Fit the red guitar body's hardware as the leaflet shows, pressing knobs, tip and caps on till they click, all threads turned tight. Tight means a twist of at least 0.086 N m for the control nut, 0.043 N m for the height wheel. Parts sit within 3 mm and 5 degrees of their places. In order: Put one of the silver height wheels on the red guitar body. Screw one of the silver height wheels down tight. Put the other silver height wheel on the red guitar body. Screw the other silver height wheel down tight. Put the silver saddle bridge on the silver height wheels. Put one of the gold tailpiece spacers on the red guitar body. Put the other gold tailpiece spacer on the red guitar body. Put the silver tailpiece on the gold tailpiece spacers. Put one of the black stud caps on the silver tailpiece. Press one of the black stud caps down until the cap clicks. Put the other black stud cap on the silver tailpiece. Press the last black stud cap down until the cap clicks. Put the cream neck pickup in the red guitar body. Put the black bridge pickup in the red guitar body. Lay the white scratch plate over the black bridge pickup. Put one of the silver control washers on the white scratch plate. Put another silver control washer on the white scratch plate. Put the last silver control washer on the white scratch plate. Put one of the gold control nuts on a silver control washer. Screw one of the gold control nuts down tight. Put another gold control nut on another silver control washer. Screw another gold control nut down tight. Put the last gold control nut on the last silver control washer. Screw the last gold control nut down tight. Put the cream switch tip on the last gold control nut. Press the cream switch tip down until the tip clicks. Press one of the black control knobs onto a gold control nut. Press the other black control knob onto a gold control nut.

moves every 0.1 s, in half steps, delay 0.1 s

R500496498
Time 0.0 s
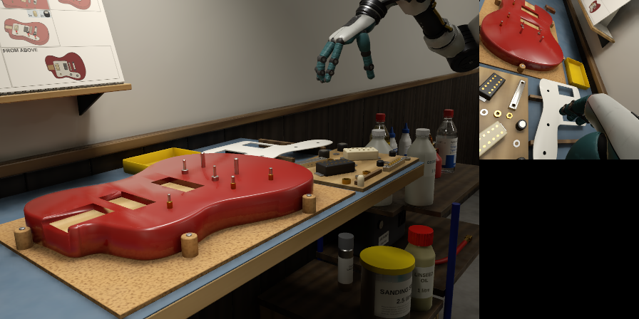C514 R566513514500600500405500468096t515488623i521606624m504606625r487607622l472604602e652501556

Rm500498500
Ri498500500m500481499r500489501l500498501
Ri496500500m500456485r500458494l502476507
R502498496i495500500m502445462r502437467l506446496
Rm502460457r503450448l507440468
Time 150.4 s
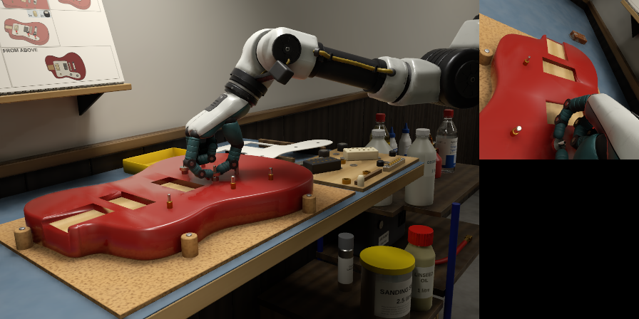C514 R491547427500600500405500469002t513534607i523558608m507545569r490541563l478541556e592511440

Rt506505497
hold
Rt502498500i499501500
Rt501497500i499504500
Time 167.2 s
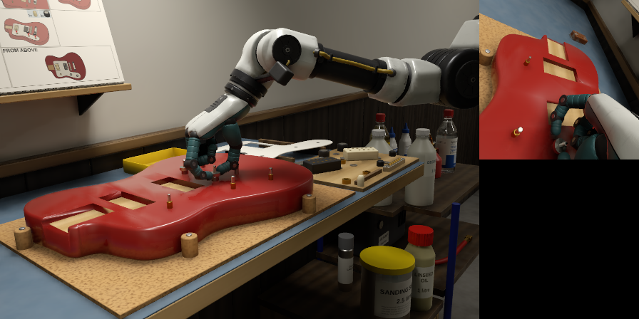C514 R491547427500600500405500469002t508534606i528557607m507545569r490541563l478541556e592511440

Rt505505498
Ri497496498
Rt505504498i496497498
Rt506504498
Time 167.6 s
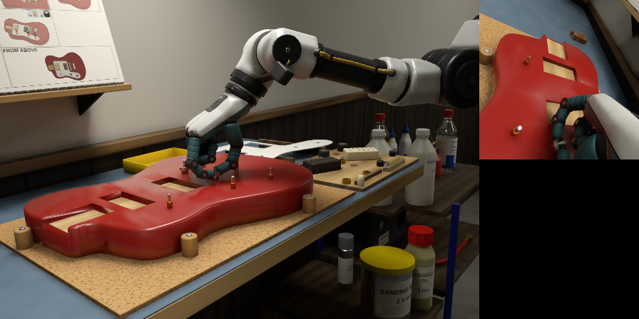C514 R491547427500600500405500469001t510535606i526556608m507545569r490541563l478541556e592511440

Rt507504498i496497498
Rt507504498i496496498
Rt506504497
Rt505505497i498495497
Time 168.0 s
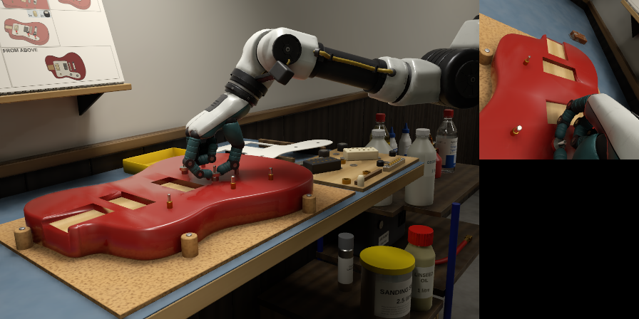C514 R491547427500600500405500469003t515534607i520559608m507545569r490541563l478541556e592511440

hold
Rt502498499i499502499
Rt502497500i500505500
Rt501497500i500505500
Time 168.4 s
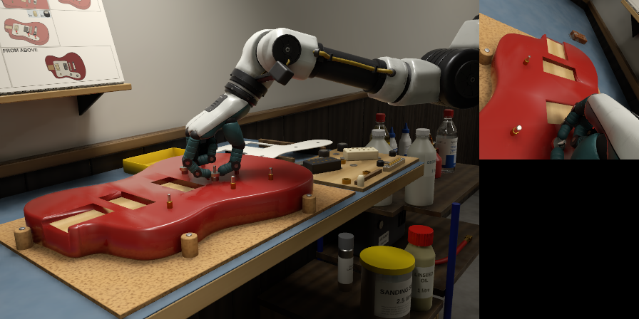C514 R491547427500600500405500469006t518532606i518561608m507545569r490541563l478541556e592511440

Rt496499500i503503500
Rt491500500i508499500
Rt488502500i510496500
Rt491503500i508495500
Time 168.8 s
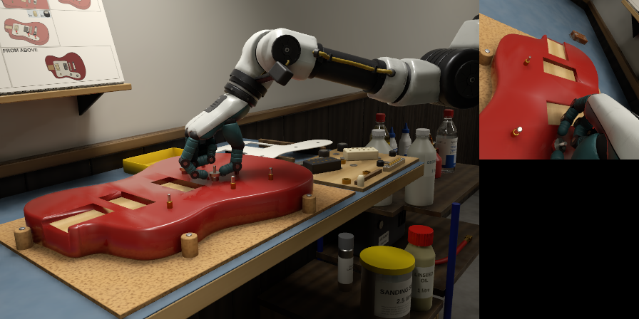C514 R491547427500600500405500469009t513530606i524564608m507545569r490541563l478541556e592511440

Rt497505499i502495499
Rt501507499i497493498
Rt504508498i495492497
Rt505506499
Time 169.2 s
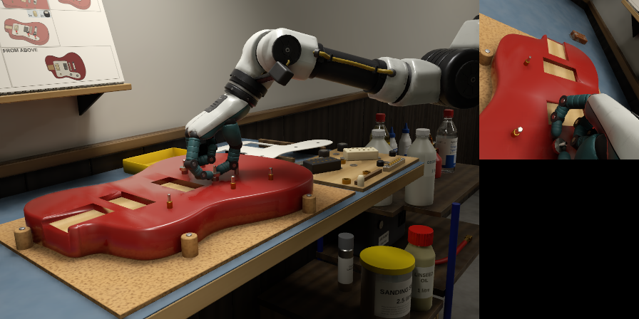C514 R491547427500600500405500469000t508535606i527556607m507545569r490541563l478541556e592511440

Ri497496498
Rt505504498
Rt506503498i496497498
Rt507503498i496497498
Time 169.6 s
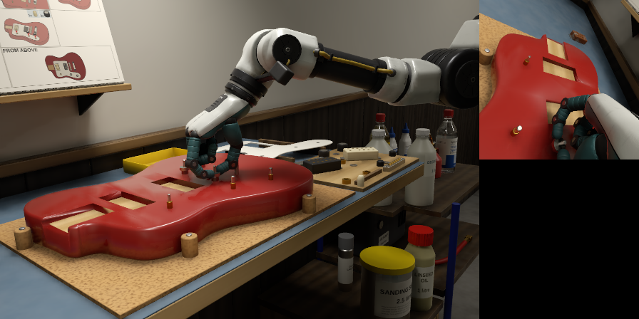C514 R491547427500600500405500469000t510535606i525556608m507545569r490541563l478541556e592511440

Rt507504498i495497498
Rt507504497i496496497
Rt506505497
Rt505505497
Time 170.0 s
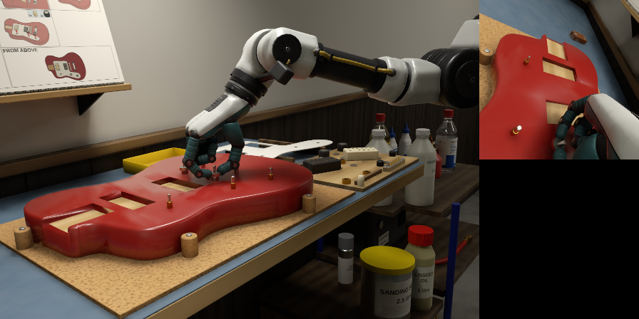C514 R491547427500600500405500469003t516534607i519559608m507545569r490541563l478541556e592511440

Rt502498500i499501500
Rt502497500i499504500
Rt501497500i499505500
Rt499498499i502503499
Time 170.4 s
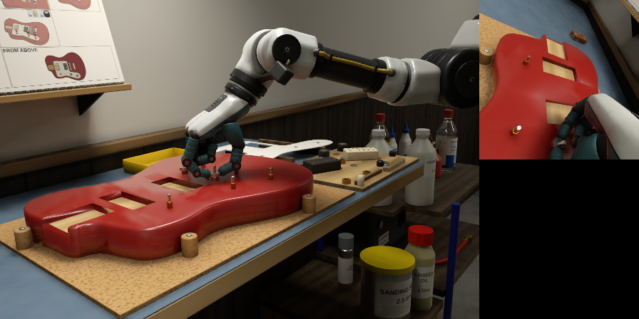C514 R491547427500600500405500469007t518531606i518562608m507545569r490541563l478541556e592511440

Rt493500500i506501500
Rt489502500i510497500
Rt489503500i509496500
Rt494504499i505495499
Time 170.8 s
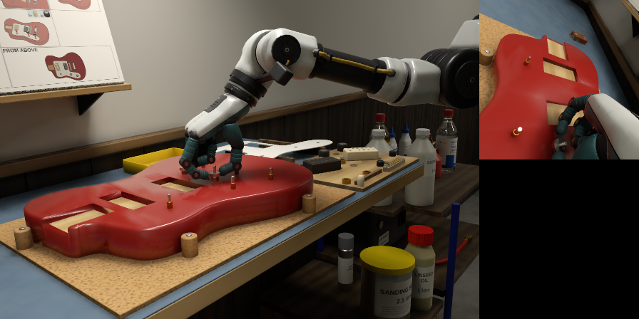C514 R491547427500600500405500469009t512530606i524563608m507545569r490541563l478541556e592511440

R502498500t500506499i499494498
Rt504507499i496492498
Rt505506499i495493498
Ri497496499
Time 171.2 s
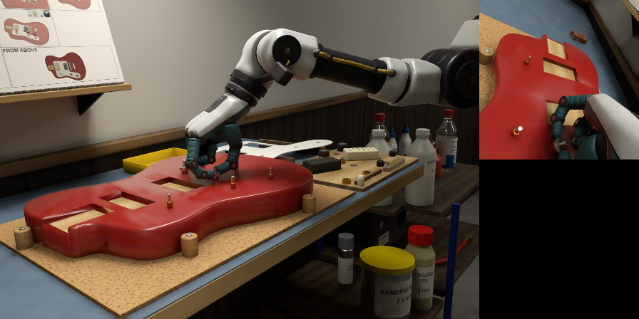C514 R491547427500600500405500469000t509535606i527556607m507545569r490541563l478541556e592511440

Rt505504498i497497498
Rt505504498i496497498
Rt506504498
Rt506504498i496497498
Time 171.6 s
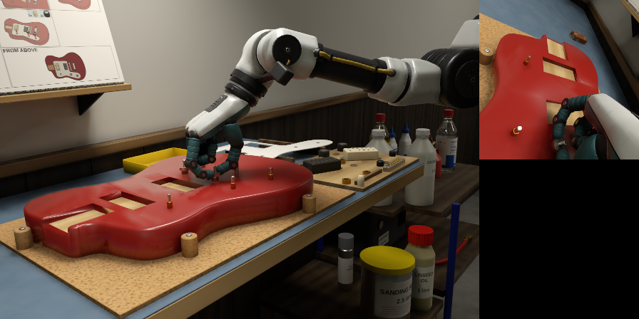C514 R491547427500600500405500469001t511535606i524557608m507545569r490541563l478541556e592511440

Rt507504497i497496497
Rt507504497i497496497
hold
Rt503498500i499500500
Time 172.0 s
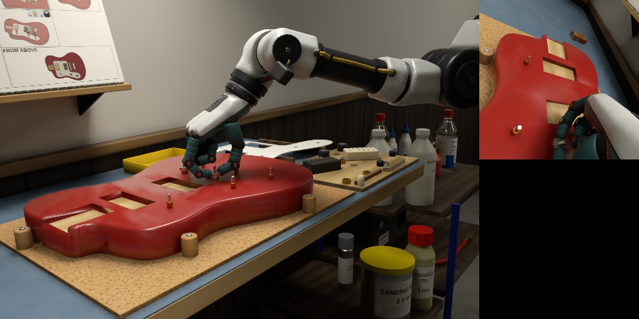C514 R491547427500600500405500469003t517534606i519560608m507545569r490541563l478541556e592511440

Ri499502500
Rt501497500i499505500
Rt500498500i500504500
Rt495499500i504502500
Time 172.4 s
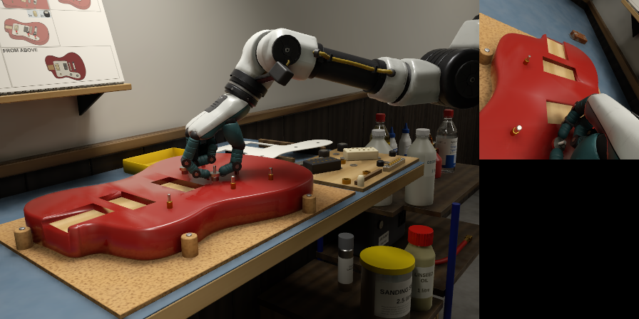C514 R491547427500600500405500469008t518531606i518563608m507545569r490541563l478541556e592511440

Rt491501500i509498500
Rt488502500i510496500
Rt492503499i507495499
Rt498505499i501494499
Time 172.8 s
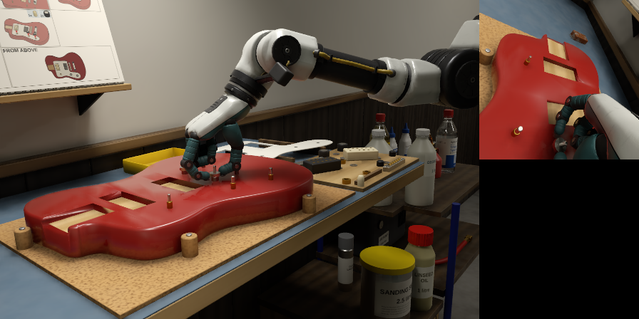C514 R491547427500600500405500469007t509531607i528561608m507545569r490541563l478541556e592511439

Rt502507499i497493498
Rt504508498i495493498
Rt505506499
hold
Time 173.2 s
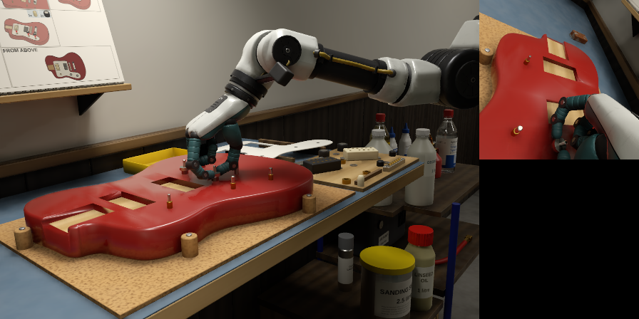C514 R491547427500600500405500469000t509535606i526556607m507545569r490541563l478541556e592511440

Rt505504498i497497498
Rt506504497i496497497
Rt507504497i496497497
Rt507504497i496497497
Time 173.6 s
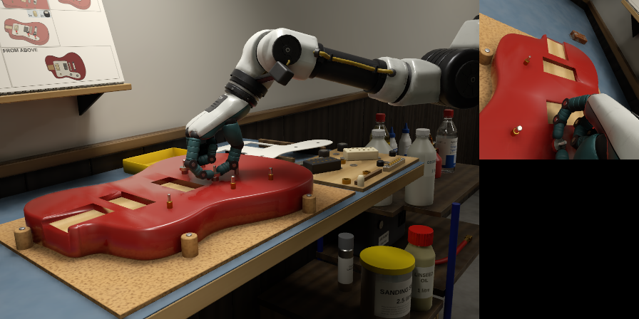C514 R491547427500600500405500469002t512534607i524558608m507545569r490541563l478541556e592511440

Rt506505497i496496498
Rt505505497
Rt504505497
Rt502498500i500501500
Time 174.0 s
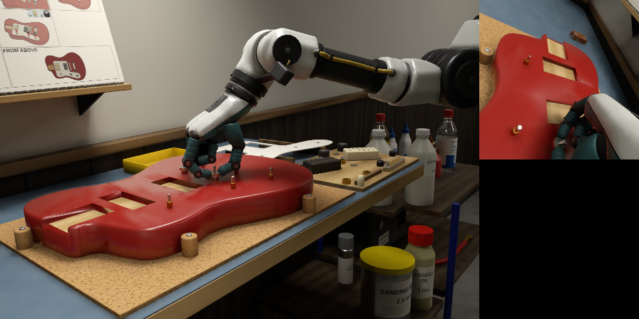C514 R491547427500600500405500469004t518533606i518560608m507545569r490541563l478541556e592511440

Rt501497500i499504500
Rt500497500i499505500
Rt497498500i503503500
Rt492500500i507500500
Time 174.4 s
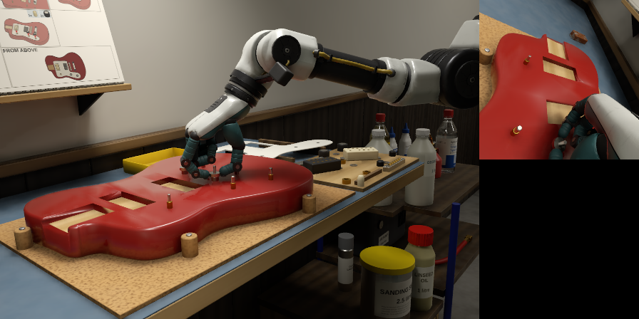C514 R491548427500600500405500469009t519530606i518564608m507545569r490541563l478541556e592511440

Rt488502500i510497500
Rt489503500i508496500
Rt496504499i504495499
Rt501506499i499493498
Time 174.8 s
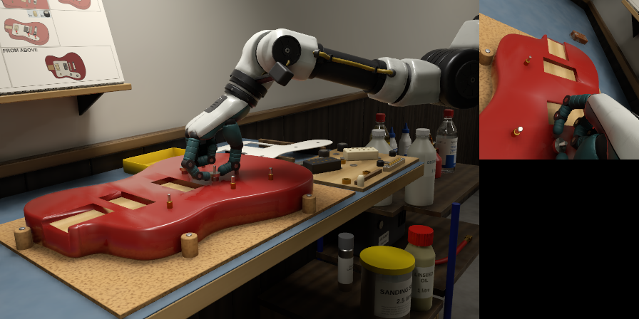C514 R491547427500600500405500469006t508532607i529561608m507545569r490541563l478541556e592511439

Rt504508498i495492497
Rt505507499
hold
Rt505504498i497496498
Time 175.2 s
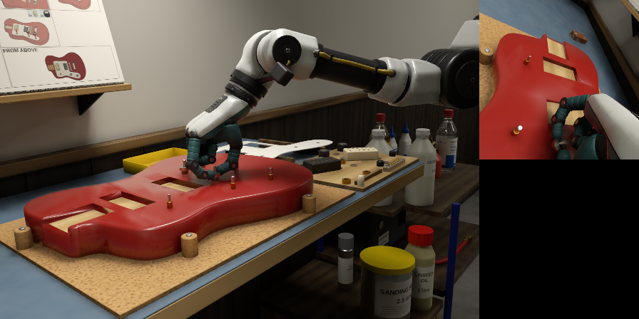C514 R491547427500600500405500469000t509535607i526556607m507545569r490541563l478541556e592511440

Rt505504497i496497498
Rt506504497
Rt507504498i496497498
Rt507504497i496496497
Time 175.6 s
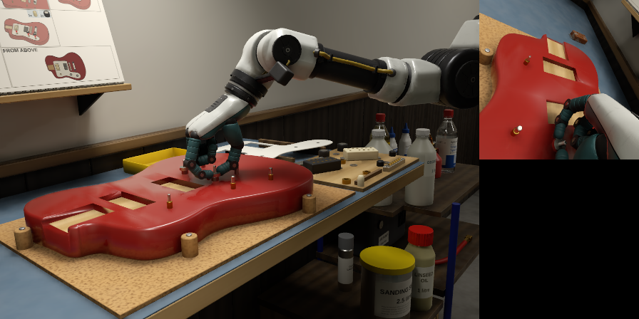C514 R491547427500600500405500469002t512534607i523558608m507545569r490541563l478541556e592511440

Rt506505497
Rt505505497i499495497
Rt502499500i499500500
Rt501498500i499503500
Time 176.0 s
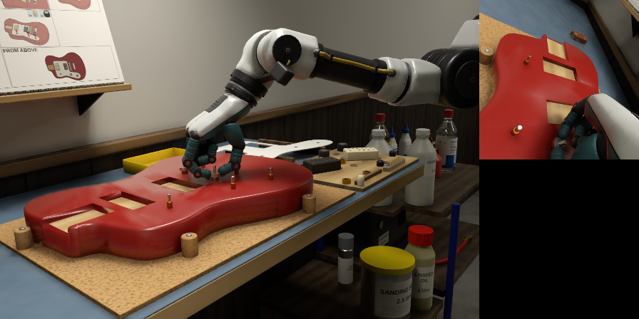C514 R491547427500600500405500469004t518533606i518560608m507545569r490541563l478541556e592511440

Rt501497500i500505500
Rt499498499i501504499
Rt494499500i505501500
Rt489501500i509498500
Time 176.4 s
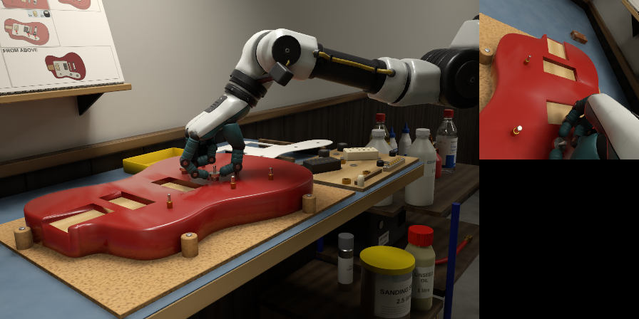C514 R491548427500600500405500469010t518530606i519564607m507545569r490541563l478541556e592511440

Rt488502500i510496500
Rt493504500i506495500
Rt499505499i500494499
Rt503507498i496492498
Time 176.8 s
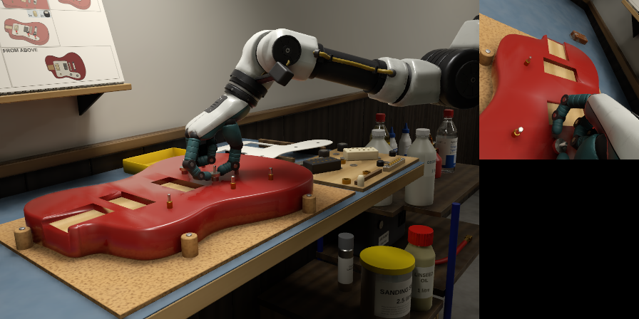C514 R491547427500600500405500469005t507533607i529560608m507545569r490541563l478541556e592511439

Rt504508498i495493498
Rt505506499
Ri497497498
Rt505504498i497497498
